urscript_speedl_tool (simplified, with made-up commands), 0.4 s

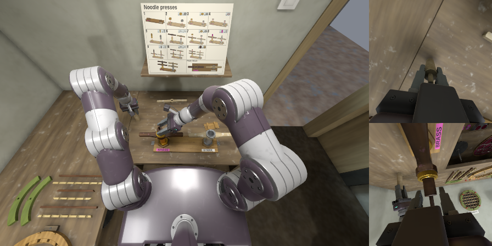R -127 575 336, -79 62 -6, 6 -1 -100, 44. L -332 664 513, -5 99 16, 95 0 30, 29. Base. Head 0 57. Camera 759, 0 84 54, 100 0 0

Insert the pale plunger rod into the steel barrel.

right: speedl(in_tool([-0.082, -0.009, -0.102, 0.00, 0.12, 0.01]), a=5)
right: rq_move(136)
left: speedl(in_tool([0.002, 0.007, -0.040, -0.01, 0.00, 0.01]), a=5)
left: rq_move(203)
set_base([0.000, 0.000, 0.000])
set_head([0.00, 0.00])
